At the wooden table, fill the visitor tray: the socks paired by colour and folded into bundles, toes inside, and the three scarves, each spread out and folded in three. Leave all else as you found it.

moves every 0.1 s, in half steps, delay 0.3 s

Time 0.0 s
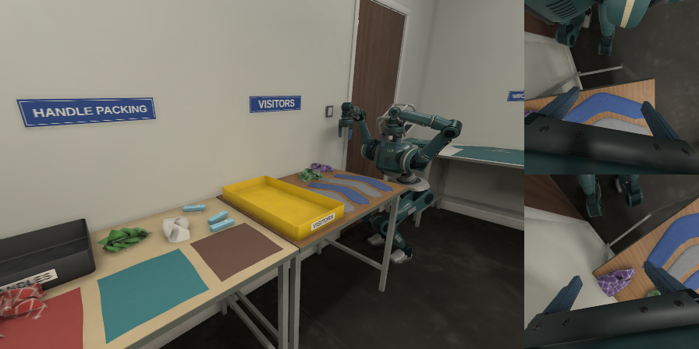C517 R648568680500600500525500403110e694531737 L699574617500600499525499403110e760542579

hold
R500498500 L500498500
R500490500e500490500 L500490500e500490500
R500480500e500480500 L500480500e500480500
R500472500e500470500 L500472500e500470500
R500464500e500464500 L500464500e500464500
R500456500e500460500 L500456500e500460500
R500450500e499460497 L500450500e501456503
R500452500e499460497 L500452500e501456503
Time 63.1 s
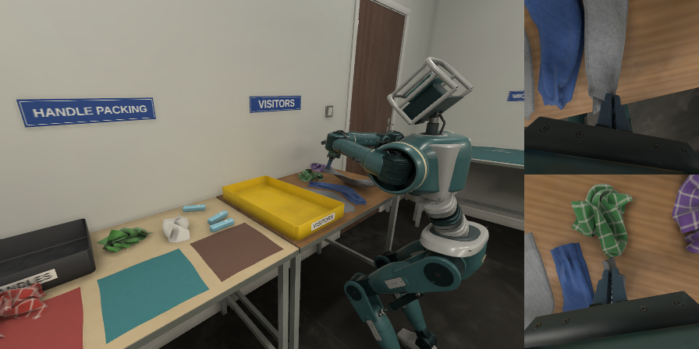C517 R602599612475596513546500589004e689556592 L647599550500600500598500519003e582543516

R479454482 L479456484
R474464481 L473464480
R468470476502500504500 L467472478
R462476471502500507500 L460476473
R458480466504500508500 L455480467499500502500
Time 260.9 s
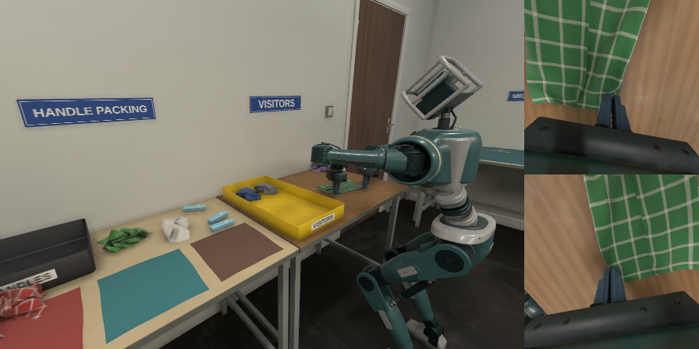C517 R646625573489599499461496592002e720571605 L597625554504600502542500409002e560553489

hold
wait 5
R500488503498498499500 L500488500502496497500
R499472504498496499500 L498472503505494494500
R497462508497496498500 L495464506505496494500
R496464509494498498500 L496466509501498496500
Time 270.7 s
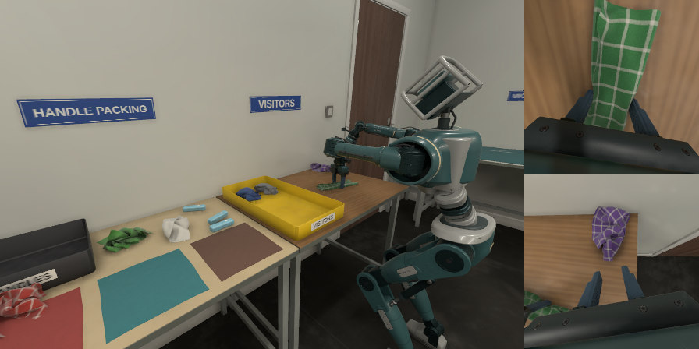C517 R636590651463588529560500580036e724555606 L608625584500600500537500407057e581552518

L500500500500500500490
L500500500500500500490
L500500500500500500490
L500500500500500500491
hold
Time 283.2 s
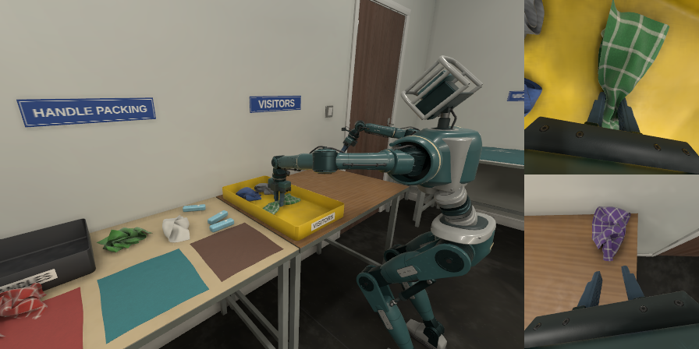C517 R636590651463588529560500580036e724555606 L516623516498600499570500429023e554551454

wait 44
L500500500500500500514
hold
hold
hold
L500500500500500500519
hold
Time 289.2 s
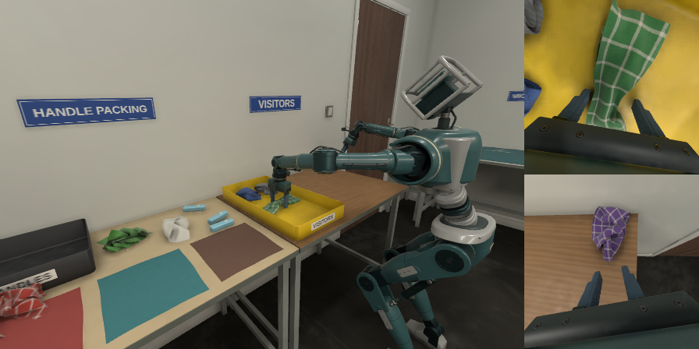C517 R636590651463588529560500580036e724555606 L516623516498600499570500429084e554551454

L500500500500500500506
hold
L500494500
L498460499
L498426499
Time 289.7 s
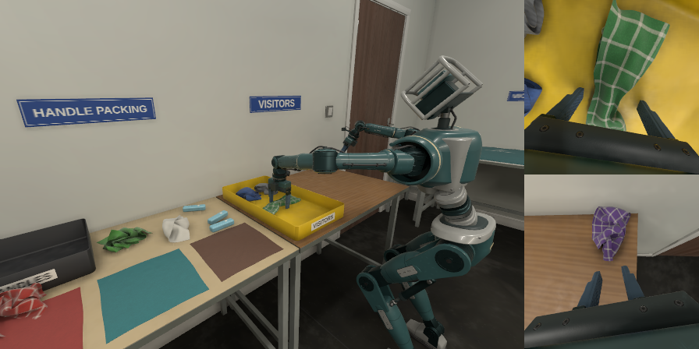C517 R636590651463588529560500580036e724555606 L516623516498600499570500429095e554551454

L503416500e503466492
L506422499498500499497
L506426499498502499500
L508430499501504498500
L513436500501504498500
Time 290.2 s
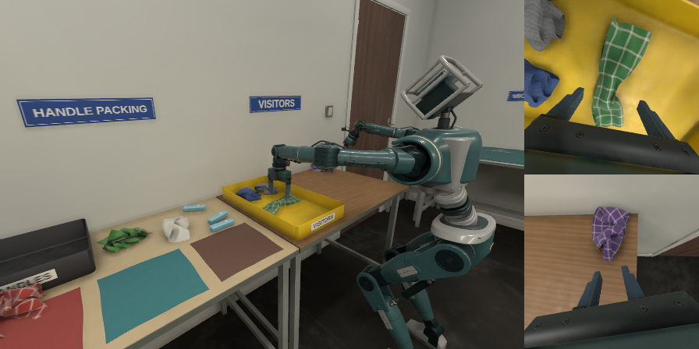C517 R636590651463588529560500580036e724555606 L517605516499600499570500429092e554544453

L513446500501504498500
L507468500
L503488500500500500497
hold
hold
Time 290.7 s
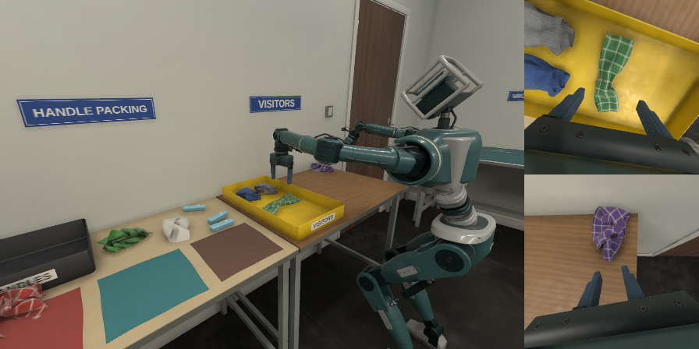C517 R636590651463588529560500580036e724555606 L519590516500600500568500427092e555540451

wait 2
L501504486500486500494
L501508468500470500488
L502508461500464500500
L502510464500464500494
L501512466500464500500
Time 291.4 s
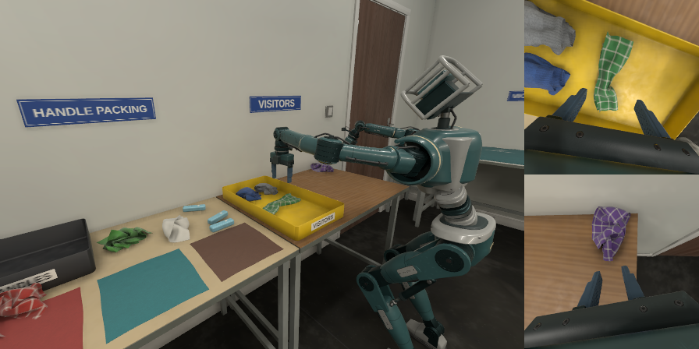C517 R636590651463588529560500580036e724555606 L520591514500600500573500432079e555541448

L498514466500466500494
L498514469500468500500
L497516470500468500495
L496518472500468500500
L496520472501468498495
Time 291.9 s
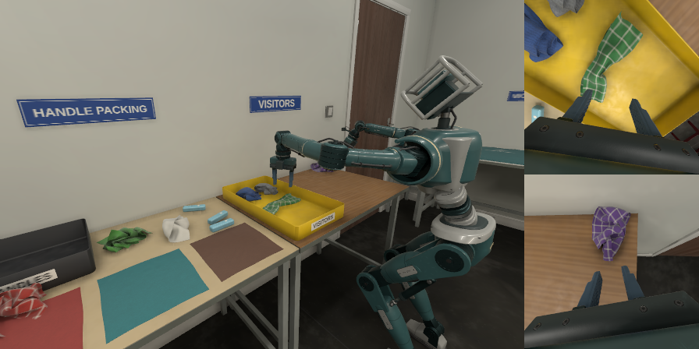C517 R636590651463588529560500580036e724555606 L520594504500600500592500461065e557544439

L496520475501470498500
L495520476500472500495
L492522477500472500500
L491524478500472500495
L490526480500470500500
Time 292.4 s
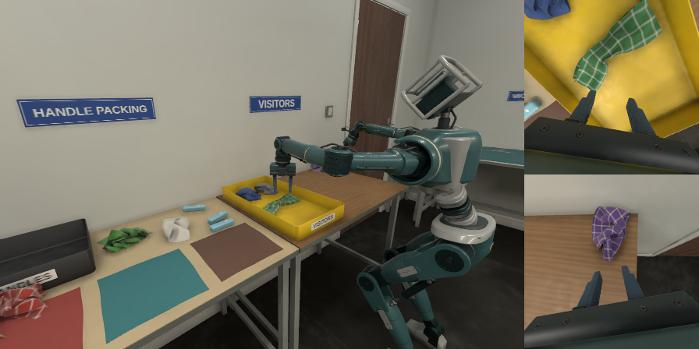C517 R636590651463588529560500580036e724555606 L519599497500600500599500490051e558547433

L490528480500468500495
L488532479500468500500
L486534479500468500496
L486538482500468500500e504500495
L489538484500472500500
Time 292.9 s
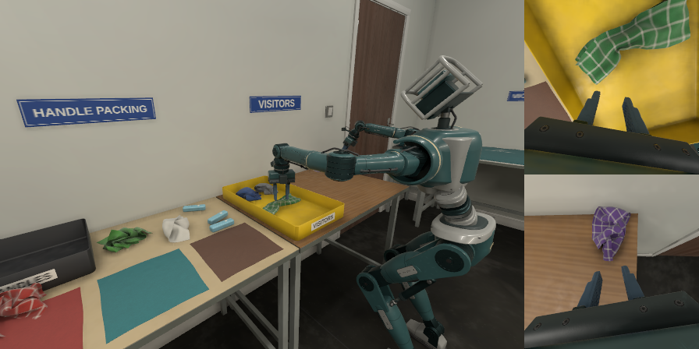C517 R636590651463588529560500580036e724555606 L517607490500600500598500521040e559549429

L491532488500480500500
L493532492500488500500
L495530496500494500500
L497528500
L498522503
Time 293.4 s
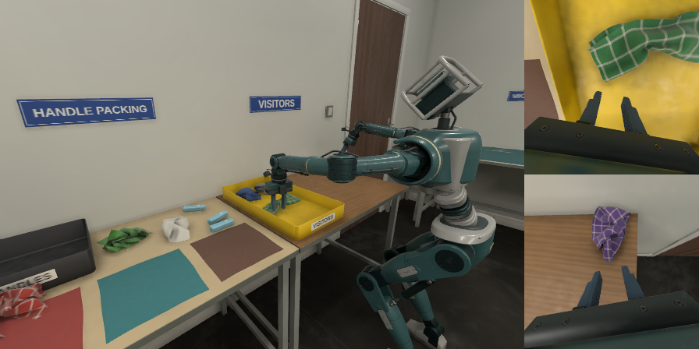C517 R636590651463588529560500580036e724556606 L514616486500600500591500542036e560550429

L495516506
L493510510500498500500
L489502512500494500500
L485500516500490500500
L482500521502488501500
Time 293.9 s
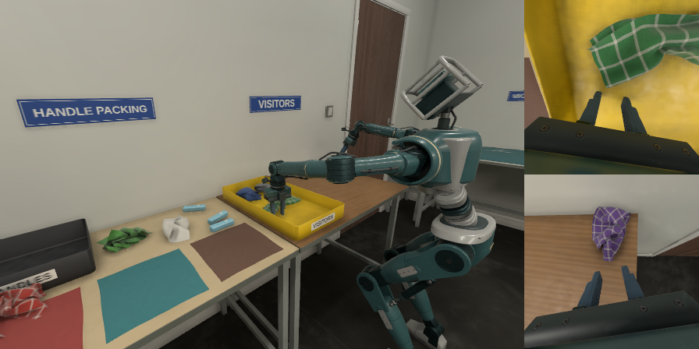C517 R636590651463588529560500580036e724556606 L512622487500600499590500544036e559551431

L482500521502488501500
L482500521500488500500
L483500520500490500500
L485500516500492500500
L487500518500492500500
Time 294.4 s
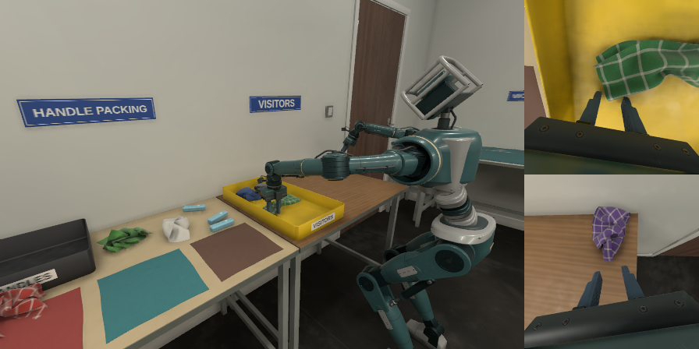C517 R636590651463588529560500580036e724556606 L508622491500600500585500552036e556550438

L487500518500492500500
L488500516500492500500
L490500513500494500500
L494500508500496500500
hold
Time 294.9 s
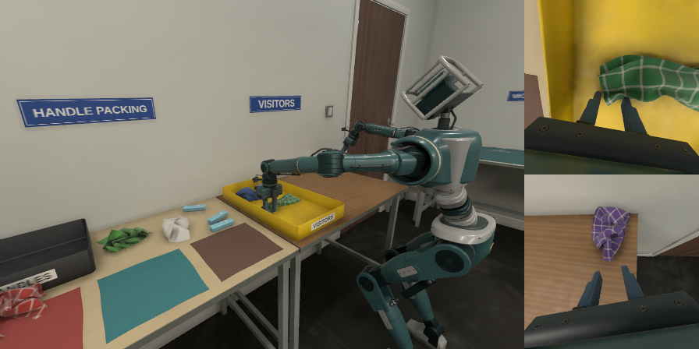C517 R636590651463588529560500580036e724556606 L504622496500600500580500559036e555551445

hold
hold
L508492493
L514484488
L516478492
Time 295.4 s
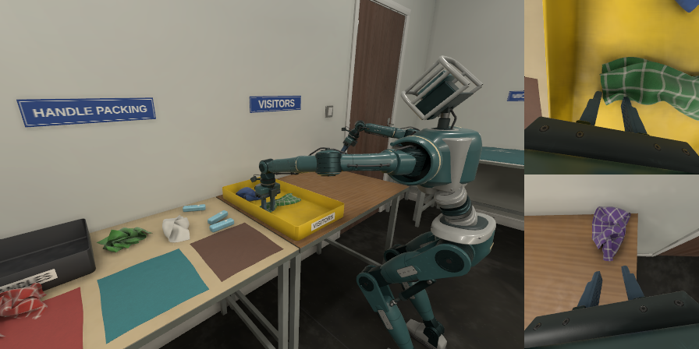C517 R636590651463588529560500580036e724556606 L503622498500600500579500561036e554551447

L513476502
L511468518
L512464531500500500504
L514466548e496480532
L513474560500500500505
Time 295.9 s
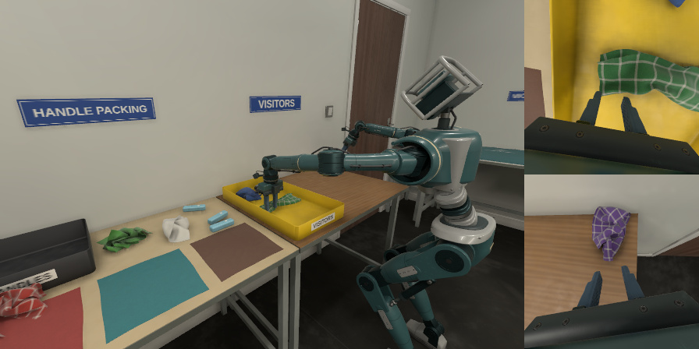C517 R636590651463588529560500580036e724556606 L506616498500600500579500561036e555549443

L512494567
L512516564
L507524540
L503522512
L498520499
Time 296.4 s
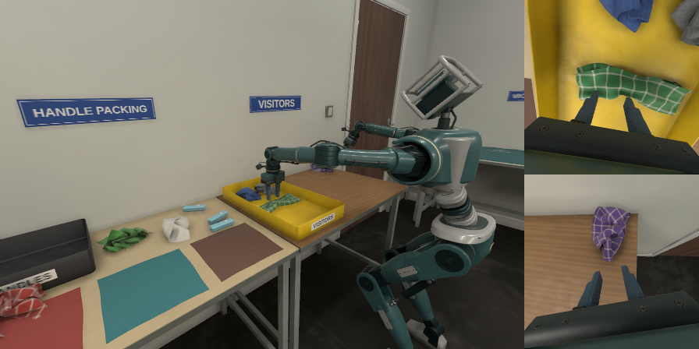C517 R636590651463588529560500580036e724555606 L509612514500600500579500561045e554546455

L498522499
L500522500
L500520500
L500520500
L500518500
